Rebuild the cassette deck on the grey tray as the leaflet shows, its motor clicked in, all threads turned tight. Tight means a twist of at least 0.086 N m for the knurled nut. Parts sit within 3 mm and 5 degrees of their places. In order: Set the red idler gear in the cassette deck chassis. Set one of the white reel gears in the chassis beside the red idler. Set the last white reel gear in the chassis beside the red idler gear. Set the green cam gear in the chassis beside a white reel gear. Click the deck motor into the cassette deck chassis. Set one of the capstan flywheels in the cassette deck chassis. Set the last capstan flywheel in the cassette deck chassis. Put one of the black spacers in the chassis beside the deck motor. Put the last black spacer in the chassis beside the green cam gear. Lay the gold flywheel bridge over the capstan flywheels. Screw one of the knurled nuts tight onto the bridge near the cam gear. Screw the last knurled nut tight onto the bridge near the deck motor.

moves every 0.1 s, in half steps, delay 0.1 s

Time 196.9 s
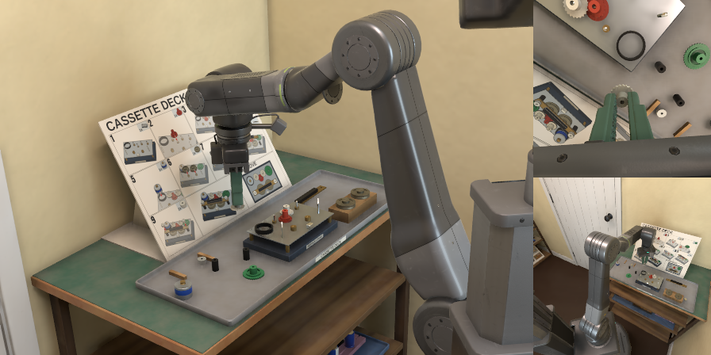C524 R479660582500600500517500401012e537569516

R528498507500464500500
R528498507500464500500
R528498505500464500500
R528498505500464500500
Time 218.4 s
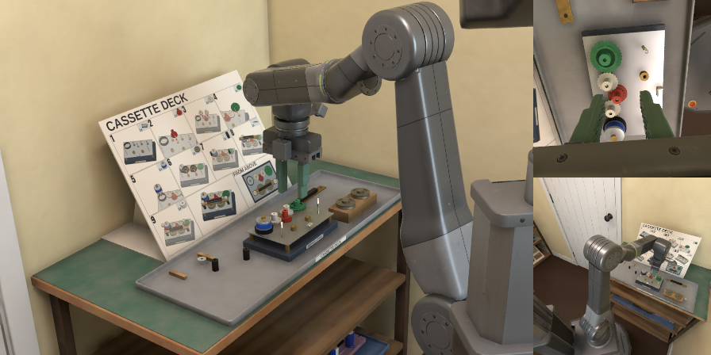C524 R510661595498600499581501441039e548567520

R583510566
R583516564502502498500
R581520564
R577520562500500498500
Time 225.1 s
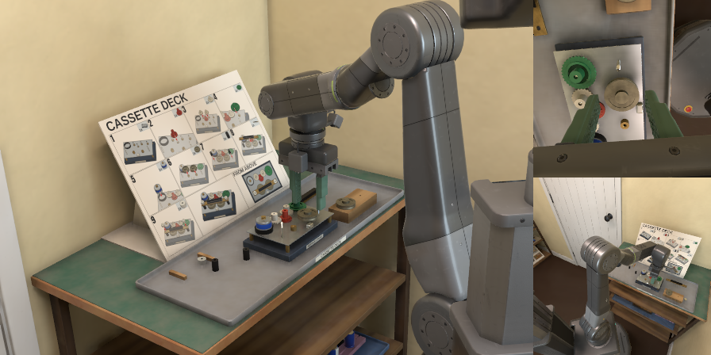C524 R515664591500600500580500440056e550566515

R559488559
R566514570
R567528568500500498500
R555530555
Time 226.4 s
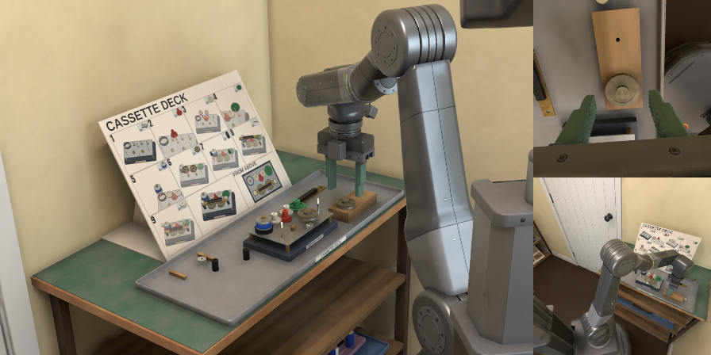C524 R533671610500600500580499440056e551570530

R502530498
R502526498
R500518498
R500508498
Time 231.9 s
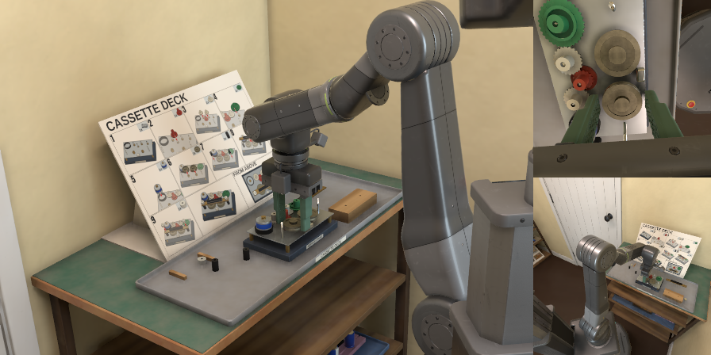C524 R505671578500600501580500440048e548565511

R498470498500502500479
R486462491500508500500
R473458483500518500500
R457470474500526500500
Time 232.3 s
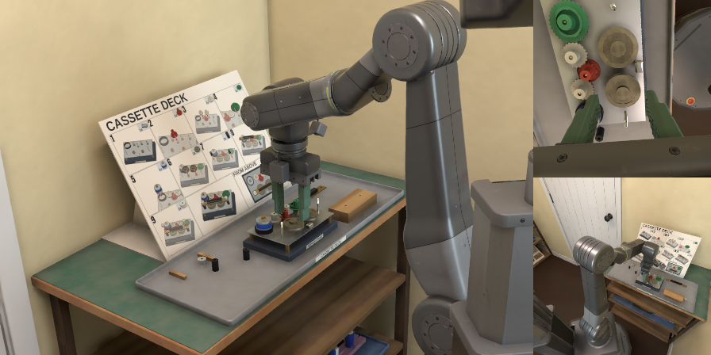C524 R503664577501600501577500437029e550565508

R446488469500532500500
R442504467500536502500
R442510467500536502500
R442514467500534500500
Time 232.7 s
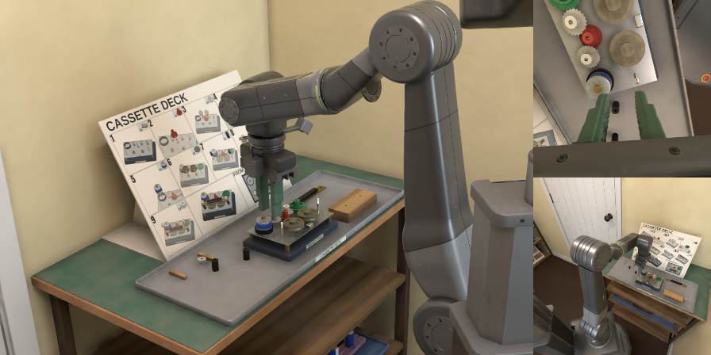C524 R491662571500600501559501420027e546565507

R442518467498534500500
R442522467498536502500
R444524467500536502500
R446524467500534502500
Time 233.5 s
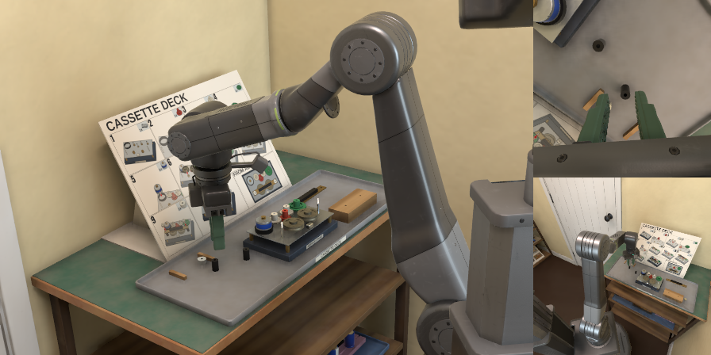C524 R468671558500600500516500401027e533569509

R498500496500502502500
hold
R502500500500500500500
hold
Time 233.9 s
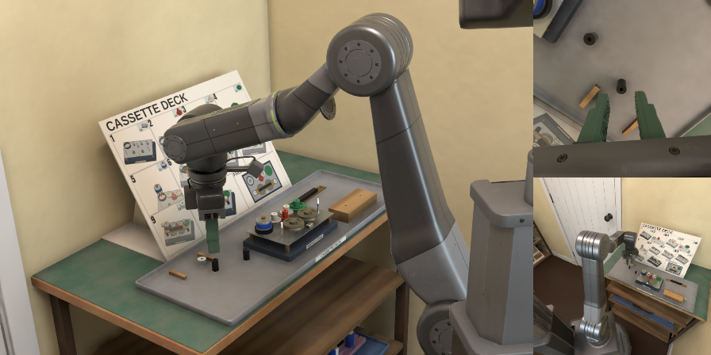C524 R467671557500600500514500401027e532569508

R502512500
R502524500
R502536500
R504538500
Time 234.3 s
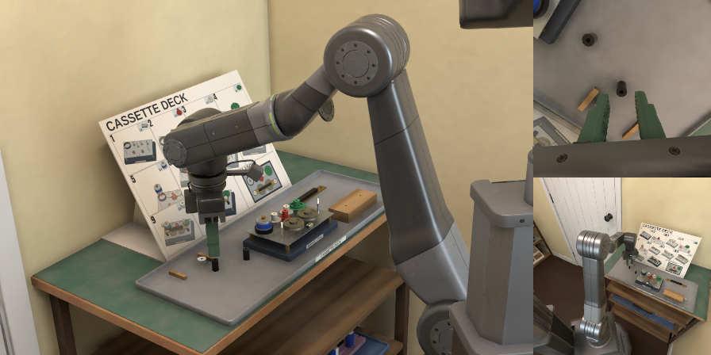C524 R467675558500600500514500401027e530570510

R502532500
R502522498
R502510498
hold
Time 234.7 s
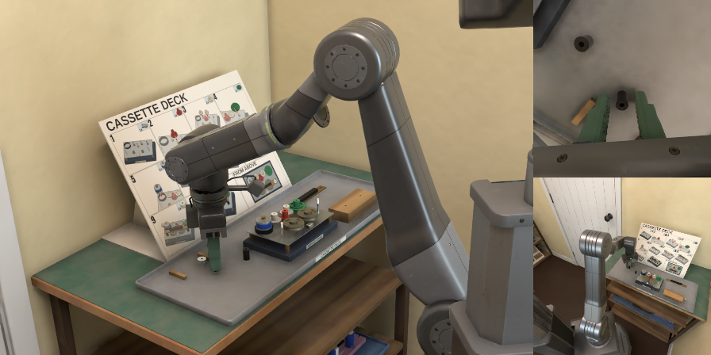C524 R467681557500600500514500401027e528571511

hold
R500498500500500500480
hold
hold
hold
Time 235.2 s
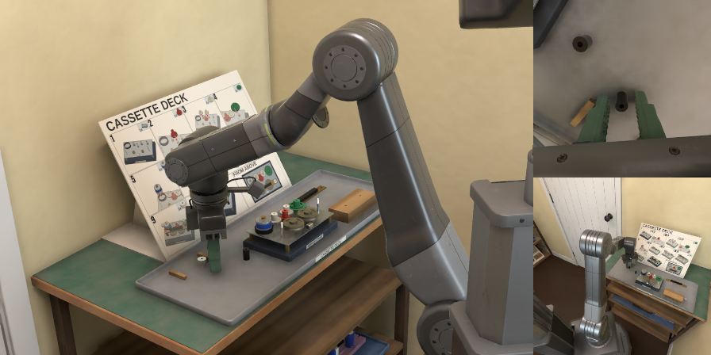C524 R467681558500600500514500401013e528571511

hold
hold
R502488500
R502470500
R504448500
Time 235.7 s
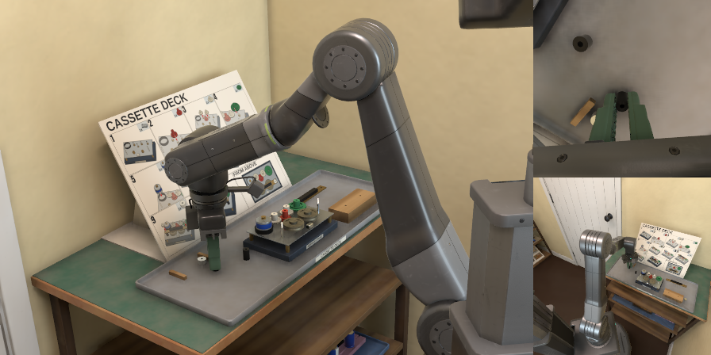C524 R467680558500600500514500401012e529571510

R508432502
R526428509500496500500
R553436521500492500500
R577454530500490500500
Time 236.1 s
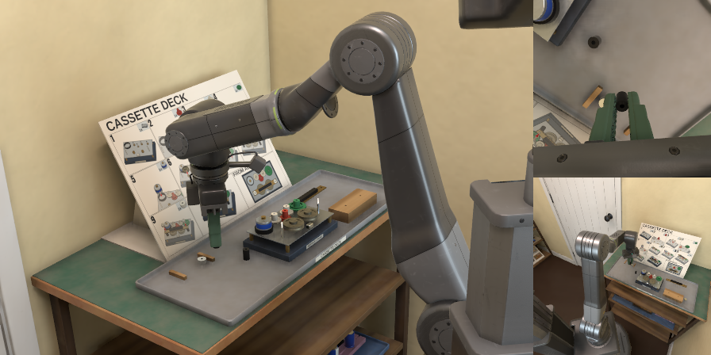C524 R471666559500600500516500401012e538567507

R590476537500488500500
R592490537500486498500
R588498537500486498500
R573500530500488500500
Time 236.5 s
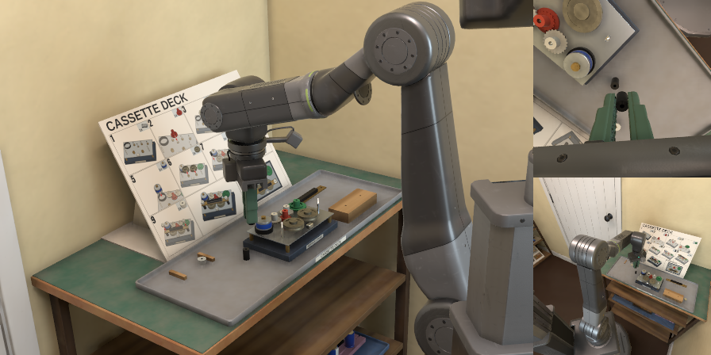C524 R489661567500600500526500403012e549564506

R553500521500490500500
R531500512
hold
R502500500
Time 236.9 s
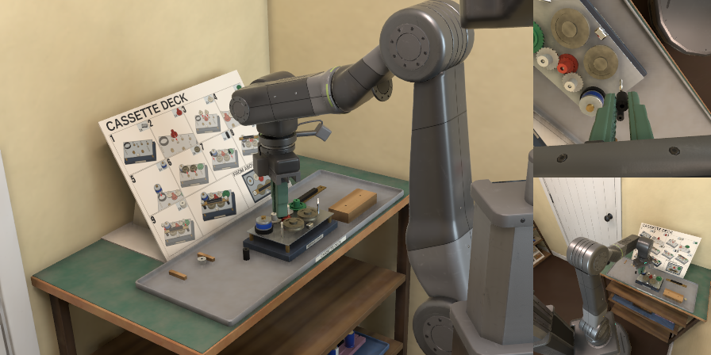C524 R499661571500600499531499405012e552564505

hold
hold
R500506500
R500514500
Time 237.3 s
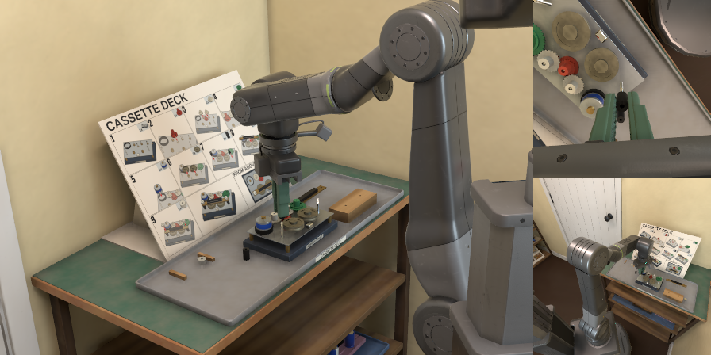C524 R499662571500600499531499405012e551564506

R500516500502500498500
R500516498
R502518498500500500500
R502518500500494502500
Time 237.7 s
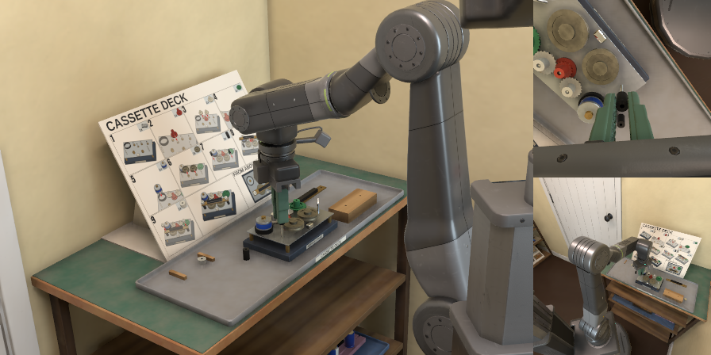C524 R499666571501600500531500405012e550564507

R502512500498460500500
R502504498500426500500
R502500500500412500500
R502500498500408500500
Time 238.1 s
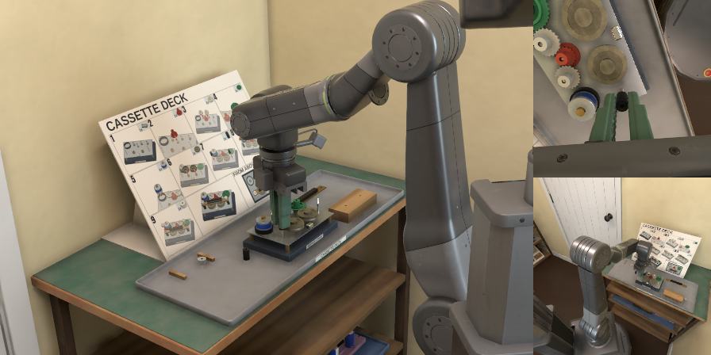C524 R499667571501600500570500428012e549565507

R500502500498406500500
R502502500500414500500
R502500500500446500500
hold
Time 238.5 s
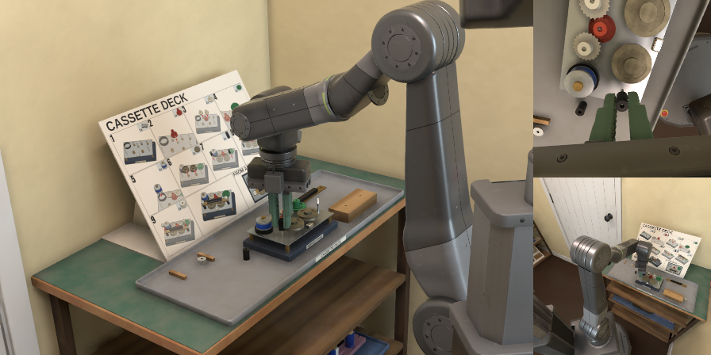C524 R499668571501600500598499478012e549565507

hold
hold
R502508498
R502516498
R502520500
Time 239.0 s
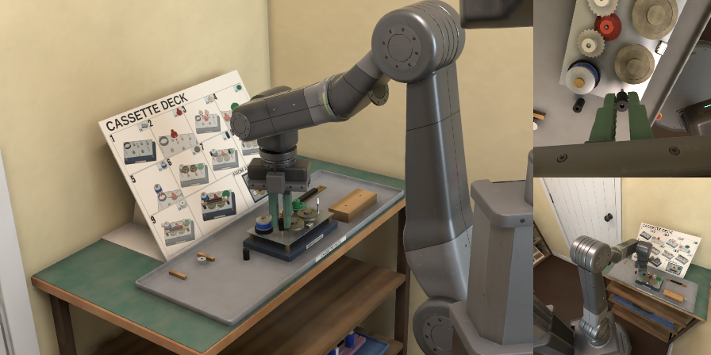C524 R499669571501600500598499479012e548565508

R500516500
R500510500
R502506498500500500510
R502502498500500500507
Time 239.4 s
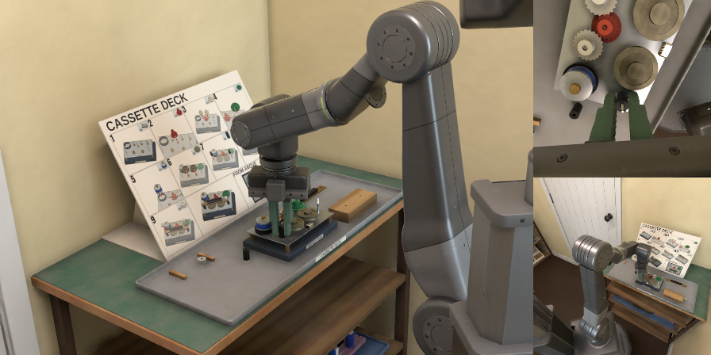C524 R499672571501600500598499479012e547565509

hold
R500500500
R500498500
R502486500
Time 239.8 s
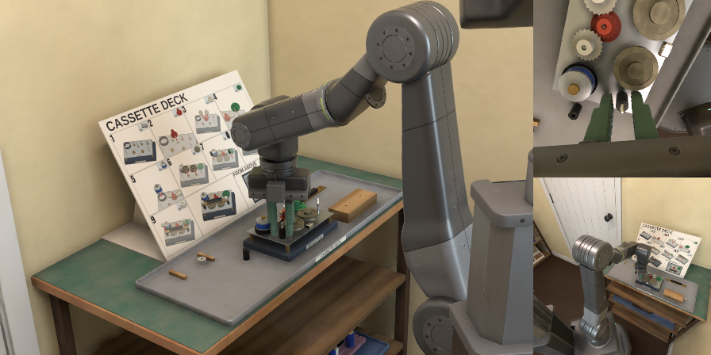C524 R499673571501600500598499479019e547565509

R502474500
R502462500
R498458498500498502508
R476462493500492502500
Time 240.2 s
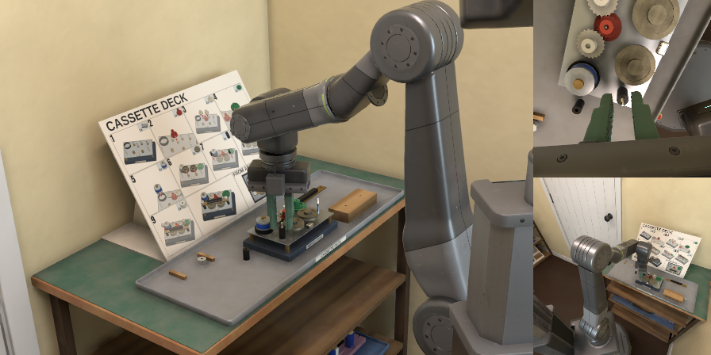C524 R499666571501600500598499480019e550564506

R450476489500486500500
R433510486500480500500
R431540484500480502500
R449544487500486502500
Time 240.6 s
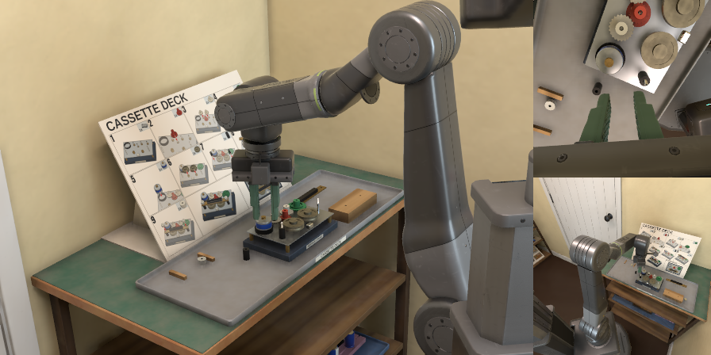C524 R488665568500600500600500491027e543566509

R468532492500490502500
R486516497
hold
hold
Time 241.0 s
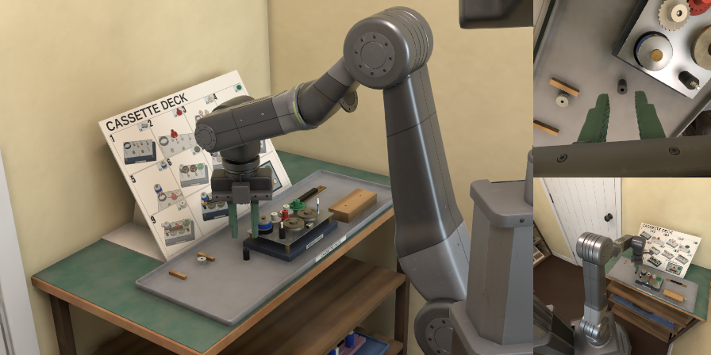C524 R481671567500600500600500497027e539567510

R504498498
R504502498
R502512498
R502524500
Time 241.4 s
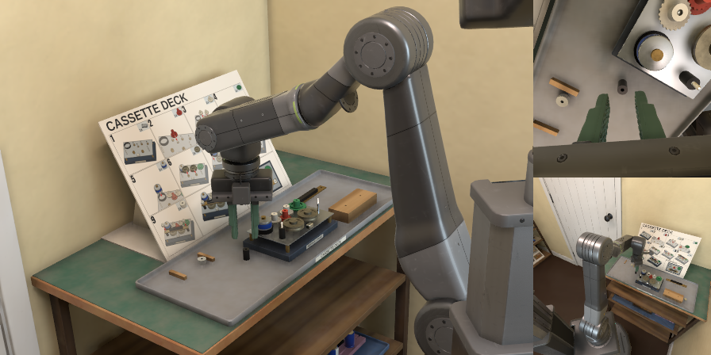C524 R482672567500600500600500497027e539567510

R502534500
R502538500
R502532498
R502522498500500500500
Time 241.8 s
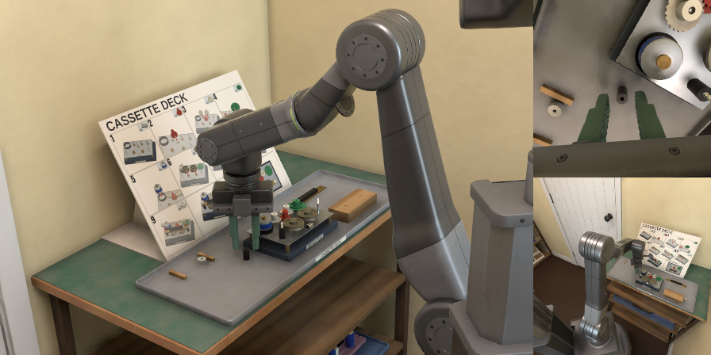C524 R482679567500600500600500497027e535569513

R502510500
R502502500
hold
R502498498500500500480
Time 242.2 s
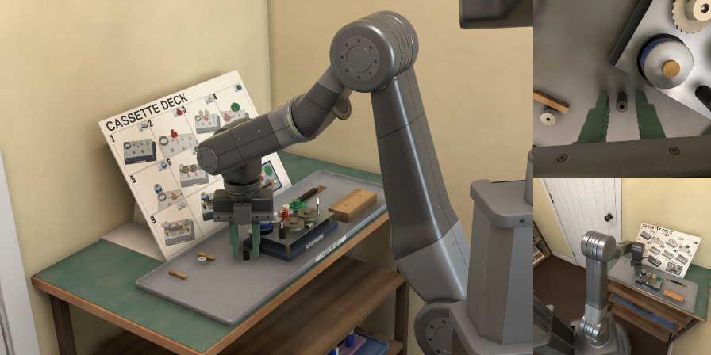C524 R482681567500600500600500497027e535569513

hold
hold
hold
hold
hold
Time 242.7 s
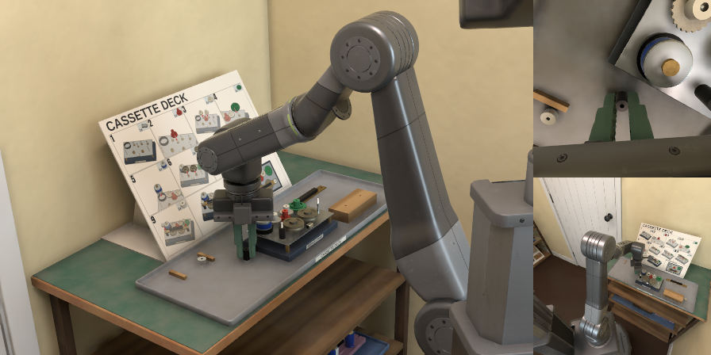C524 R482681567500600500600500497012e535569513

R502496500
R502480500
R502458500
R504436500
R508422504
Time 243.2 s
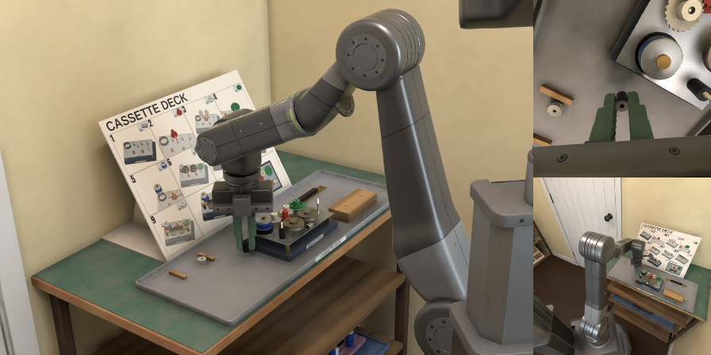C524 R482673567500600500600500497012e538568511

R527426519
R550442539
R571466556
R581488564
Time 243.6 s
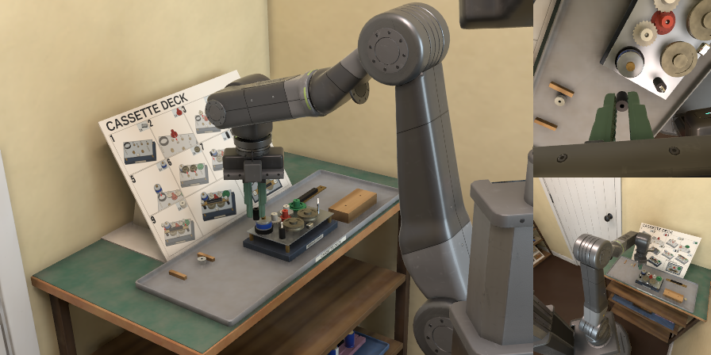C524 R491661575500600500600500497012e546566509

R585500566
R585502566
R581502564
R573500558
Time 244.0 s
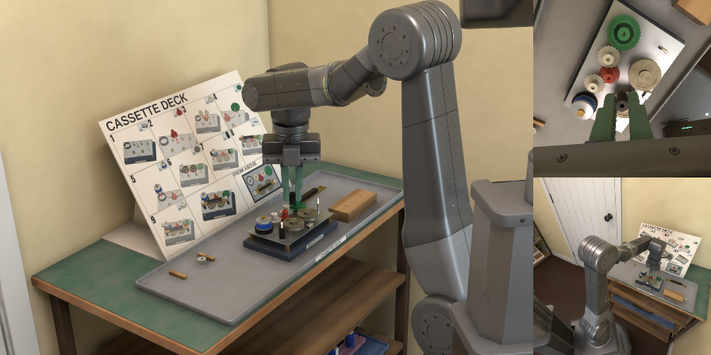C524 R509661589499600499600501497012e549566514

R558500545
R538500530
R519500513
hold
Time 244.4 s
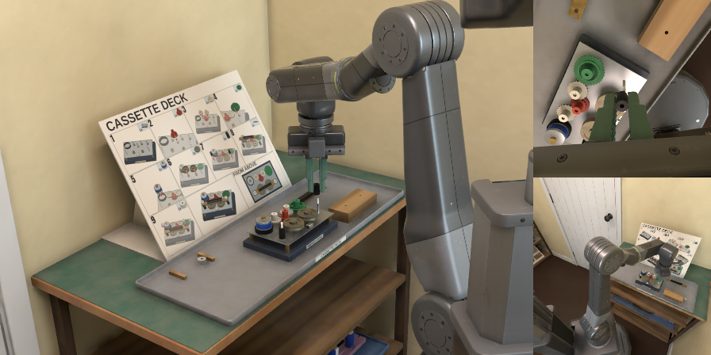C524 R518661596500600500600500497012e551566517

hold
hold
R500508498
R500514498
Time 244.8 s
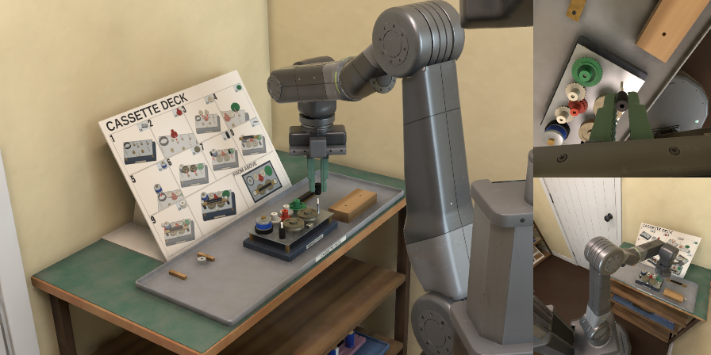C524 R518662596500600500600500497012e550566518

R500516498
R502514498
R502516498
R500518498500506500500
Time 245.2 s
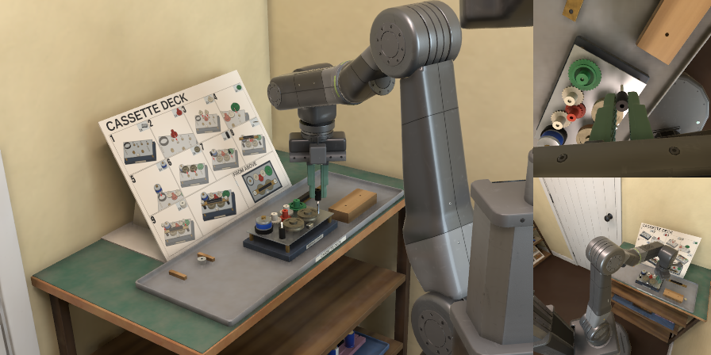C524 R518666596500600500600500497012e550567519

R500512498500538500500
R500504500500574500500
R500500500500590500500
R500502500500592500500
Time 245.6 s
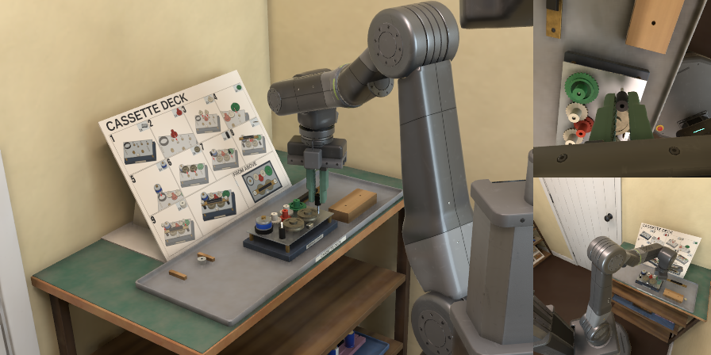C524 R518667596500600500588500453012e549567520

R500502498500592500500
R502500498500586500500
R502500498500554500500
R502500500500520500500
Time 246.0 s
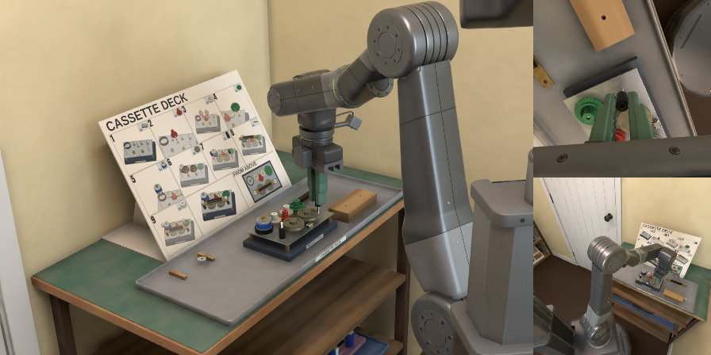C524 R518668596500600500549500413012e549567520

hold
R500498498
R500500498
R500506498
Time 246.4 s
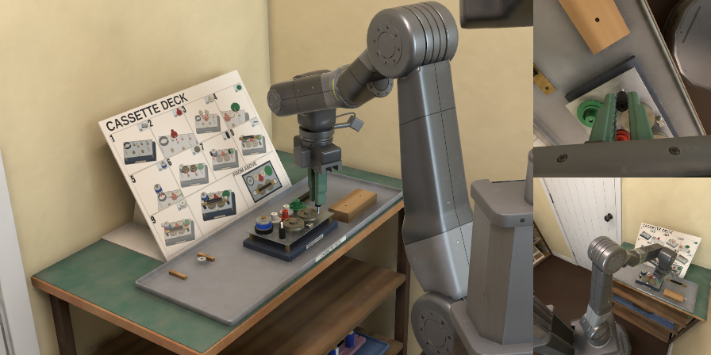C524 R518668596500600500547500412012e549567520

R502514498
R502518498
R502516500
R500510500
